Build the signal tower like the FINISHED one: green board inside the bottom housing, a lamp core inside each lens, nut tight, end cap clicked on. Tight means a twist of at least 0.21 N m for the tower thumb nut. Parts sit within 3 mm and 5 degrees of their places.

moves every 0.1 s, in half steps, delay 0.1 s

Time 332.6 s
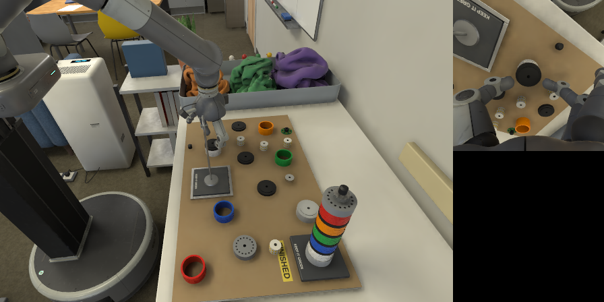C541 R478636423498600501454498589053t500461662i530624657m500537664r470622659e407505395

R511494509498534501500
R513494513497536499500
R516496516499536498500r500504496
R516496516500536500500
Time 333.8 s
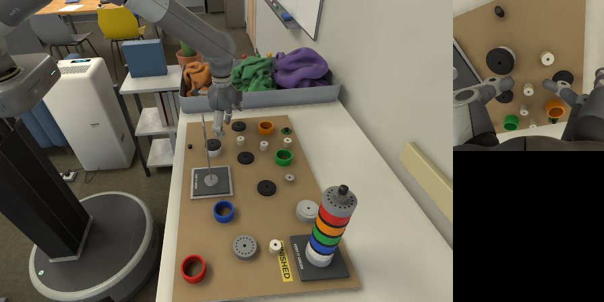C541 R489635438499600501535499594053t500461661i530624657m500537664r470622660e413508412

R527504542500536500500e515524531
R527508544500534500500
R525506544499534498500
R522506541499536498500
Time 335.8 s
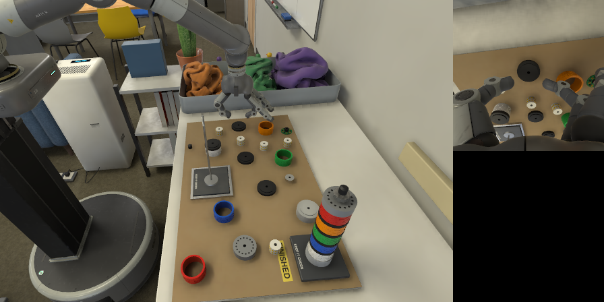C541 R501638458501600500598499482053t500461661i530624657m500537664r470622660e418519435

R500500500497534499500
R500500500500536500500e499500503
R500500500500536500500
R499500498500534500500
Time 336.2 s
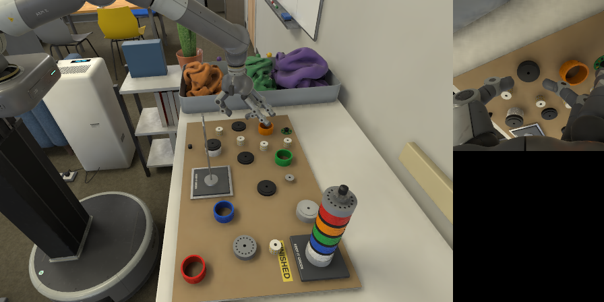C541 R501638457501600499589499455053t500461661i530624657m500537664r470622660e418519437

R501500502500534500500
R501500502499536498500
R500500500499536498500
R498498501500534500500
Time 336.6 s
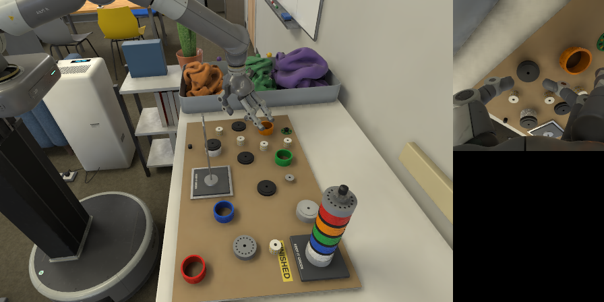C541 R501638458501600499576498435053t500461661i530624657m500537664r470622660e417519439

R500500500498534501500
R501500502500534500500
R500500500499534498500
R500498500499536498500
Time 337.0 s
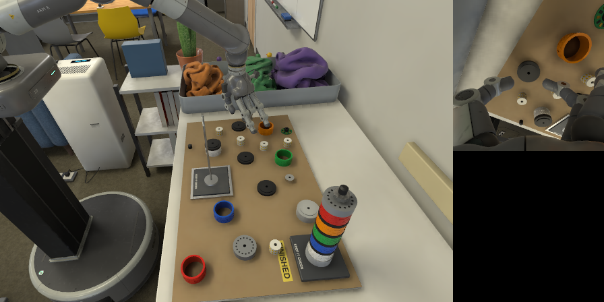C541 R501638458501600498553498415053t500461661i530624657m500537664r470622660e417519442

R501500502500536500500
R500500500500534500500
R499500498498534501500
R500500500497534499500
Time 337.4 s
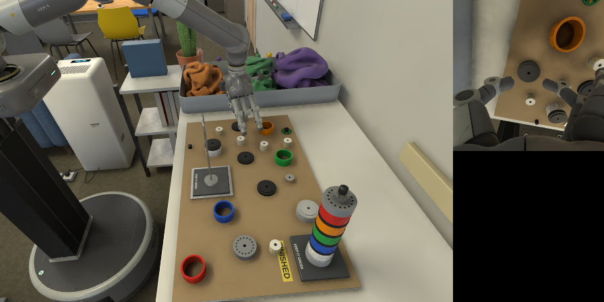C541 R501638458500600497531497405053t500461661i530624657m500537664r470622660e417519443

R499500503499536498500
R500500500500534500500
R500500500500520500500
R500502500
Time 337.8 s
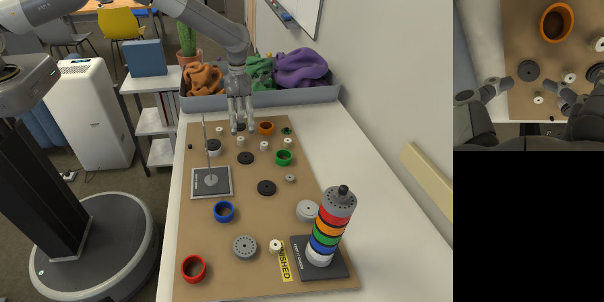C541 R501638458500600497505497400053t500461661i530624657m500537664r470622660e416520446

hold
hold
hold
R500518500
R499536498
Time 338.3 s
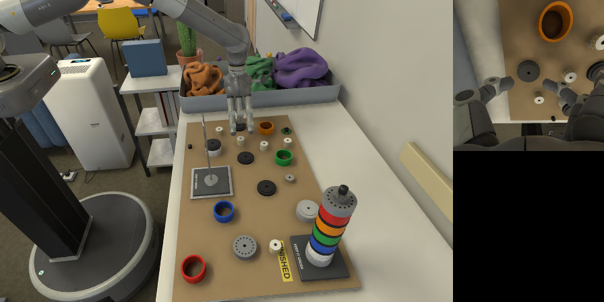C541 R501638458500600497505497400053t500461661i530624657m500537664r470622660e417521446

R499544498
R499540498
R498534501
R500526500t500503497m500496496r500503497
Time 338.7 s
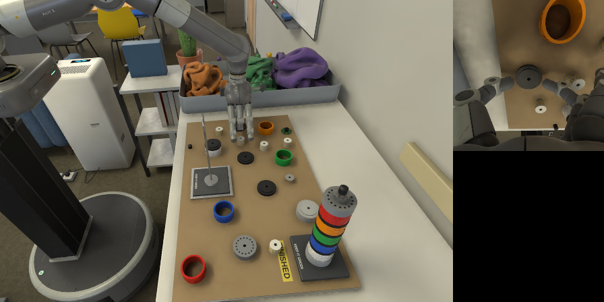C541 R501648458500600496505497400053t500461661i530624657m500537664r470622660e418527446

R502518499t500505496m500495496
R499514498t500505497m500500501
Rt500501502i500500501m500498501r500503497
Rt500502502i500497503m500495500r500501499
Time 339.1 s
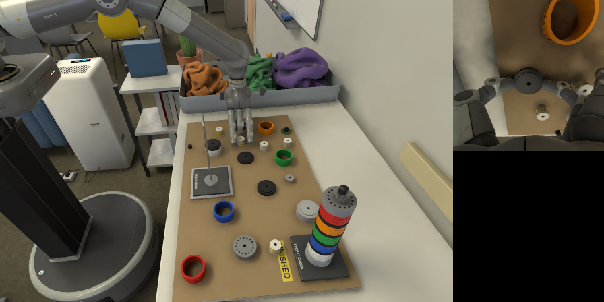C541 R501650458500600497505497400050t500463658i530624657m500536662r470621660e419528446

R499504496i500495504m500494499r500499500
R499502496i500493506r500499501
R499500496t500503500i500492506m500494498r500499500
hold
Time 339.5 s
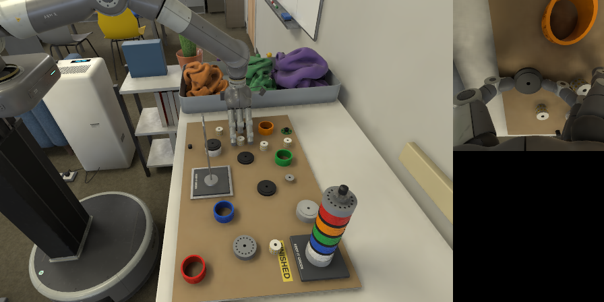C541 R501650458500600497505497400049t500462660i530619661m500535662r470617664e418528446

R499500498t500504499i500494504m500496498r500500499
R499498498r500496503
hold
R500498500
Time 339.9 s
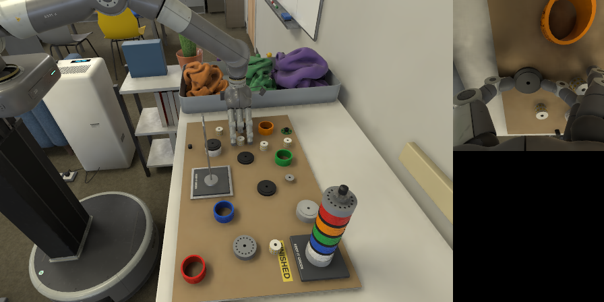C541 R501649458500600497505497400048t500462660i530613666m500534661r470617663e418528446

R500496500i500499501m500495498r500497502
Rt500504498i500497502m500494498r500496503
R500496500t500504498i500495503m500494498r500495503
R500496500t500505497i500494504m500492497r500494503e502498493
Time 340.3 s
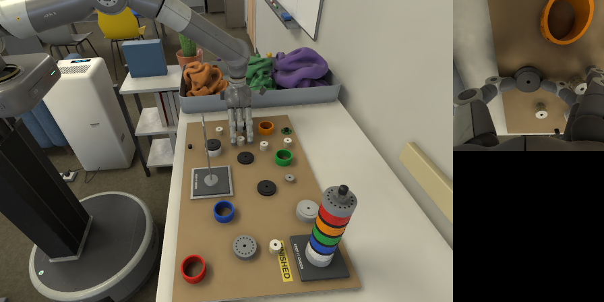C541 R501649457500600497505497400046t500464659i530611667m500533660r470611667e418527446

R500494500t500506497i500494504m500491497r500495503
R500494500t500506497i500494504m500491496r500494503
Rt500507497i500494503m500490496r500494503
R500498500i500494503m500489495r500494504
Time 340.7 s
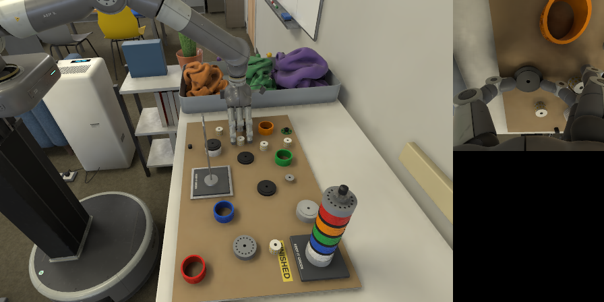C541 R501648458500600497505497400044t500464658i530604672m500532660r470605671e418526446

Ri500494503m500488495r500494503
Ri500495503r500495503
R500496500
R500486500i500497501r500497502
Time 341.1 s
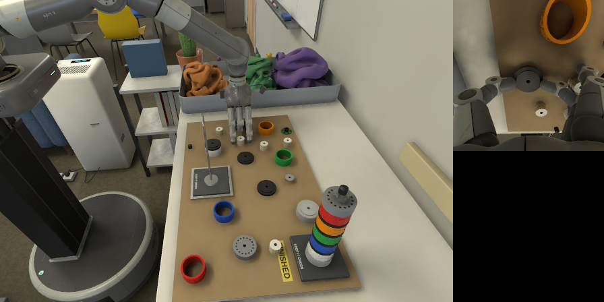C541 R501648458500600497505497400044t500464658i530598675m500532660r470598674e418526446

R500472500
R499462496
R497462491500502500500
R499470465500508500500
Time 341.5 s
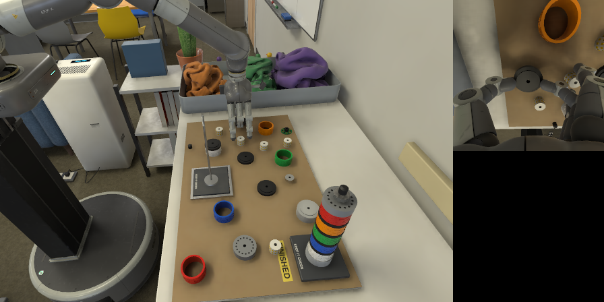C541 R501642457500600497505497400044t500464658i530595676m500532660r470596676e417522445

R498482435501512502500
R501490415501512502500
R501494409500510500500
R501494409500508500500
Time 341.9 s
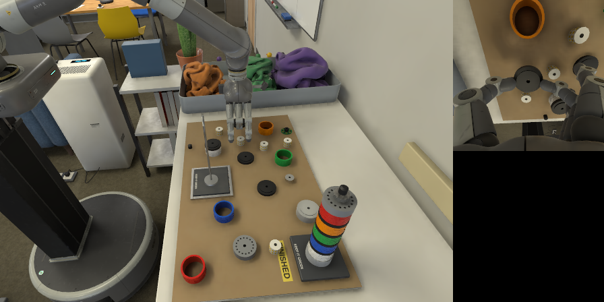C541 R501638442500600497497497400044t500464658i530595676m500532660r470595676e417517437

R503494408500508500500
R504498406500506500500
R504500406500506500500
R501500407500508500500
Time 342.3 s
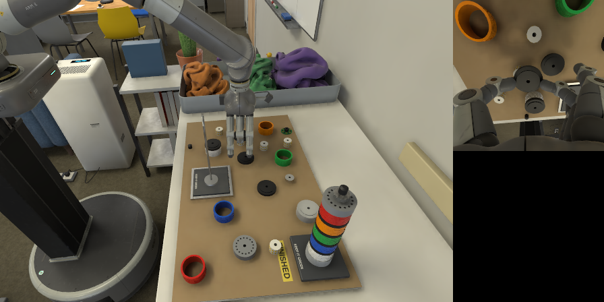C541 R502637424500600497492497400044t500464658i530595676m500532660r470595676e417516429

R499500408500510500500
R496500406500510500500e498508444
R492500408500510500500e497506446
R488500407500510500500
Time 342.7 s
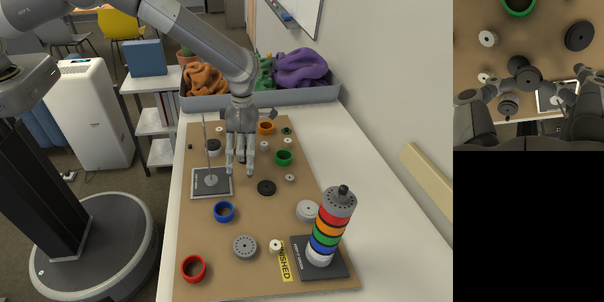C541 R502637404499600497485497401044t500464658i530595676m500532660r470595676e418518418

R482500409500510500500
R478500408500510500500
R474500410499510498500
R469500413497510499500
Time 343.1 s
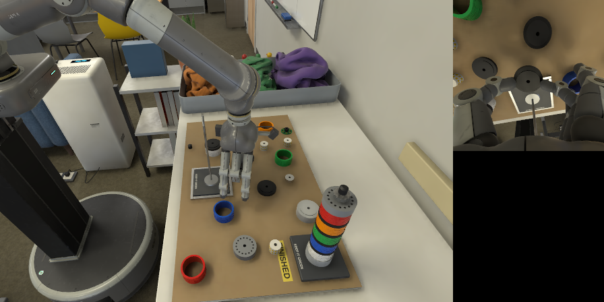C541 R498637380499600498476497403044t500464658i530595676m500532660r470595676e416518405

R466498416498510501500
R463498422500510500500
R464500430500508500500
R472498448500506500500
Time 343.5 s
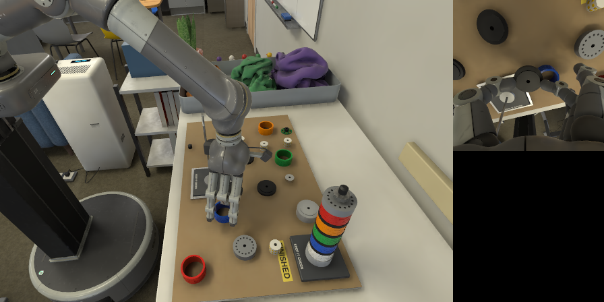C541 R491637364499600497470497405044t500464658i530595676m500532660r470595676e413517399

R480498466500504500500
R491500484
hold
hold
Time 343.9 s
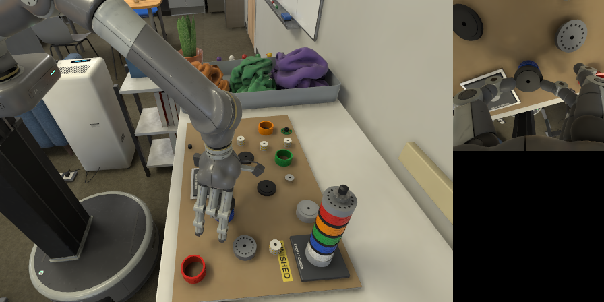C541 R487637356500600497467497406044t500464658i530595676m500532660r470595676e411516394

hold
hold
hold
R496512501
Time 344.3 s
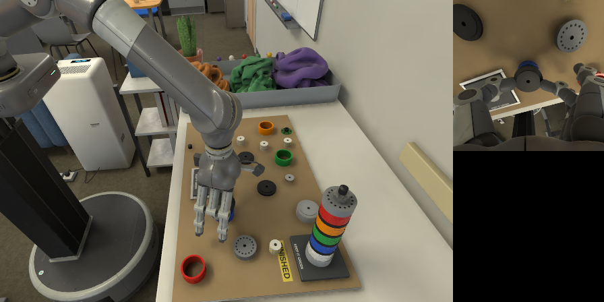C541 R487637356499600497467497406044t500464658i530595676m500532660r470595676e412516394

R494522502
R494524502
R497516499t500505498i500499501m500491496
R500508500t500502500i500499500m500497499
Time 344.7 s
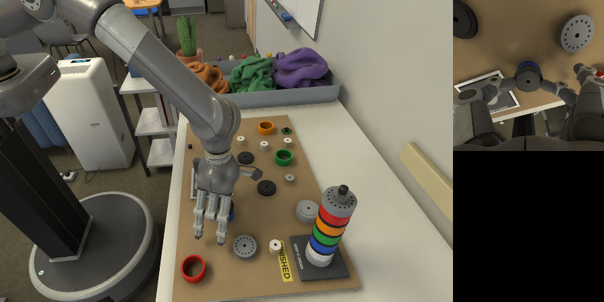C541 R486641356499600497467497406044t500464658i530595676m500532660r470595676e412517394

Rt500499501i500500499m500501500
Rt500498503i500501500m500502500
Rt500497505i500501500m500504502
Rt500498503i500510496m500505505r500510495
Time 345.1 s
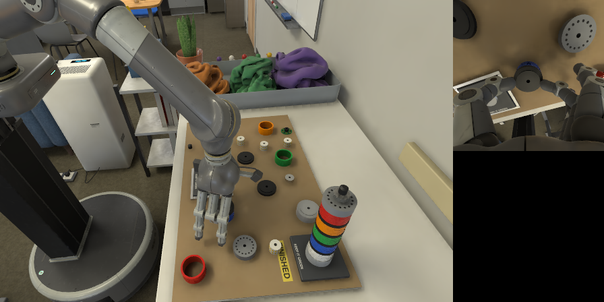C541 R486642356499600497467497406046t500463660i530596675m500533660r470595676e412518394

Rt500499500i500513493m500504504r500513493
Rt500500499i500517490r500516491
Ri500516489r500517488
Ri500514490
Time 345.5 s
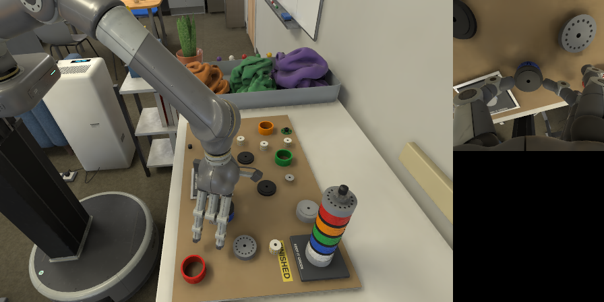C541 R486642356499600497467497406052t500462662i530612667m500537664r470612668e412518394

R500498500t500499500i500511492r500510492
R501496502i500507494r500508494
R501496502i500505496r500506495
R500492500
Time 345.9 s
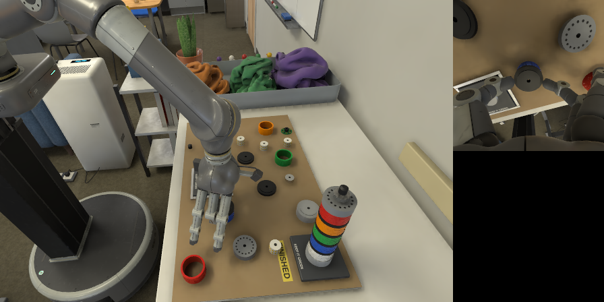C541 R486641356499600497467497406053t500461662i530622659m500537664r470623659e412518394

R500488500
R500480500r500503497
R500476500
R500484500
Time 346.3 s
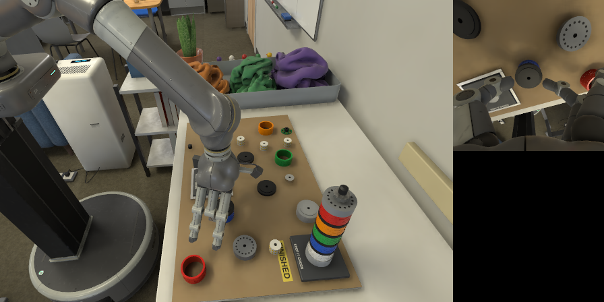C541 R486637356500600497467497406053t500461662i530625657m500537664r470622659e411515395

hold
hold
hold
R500484500
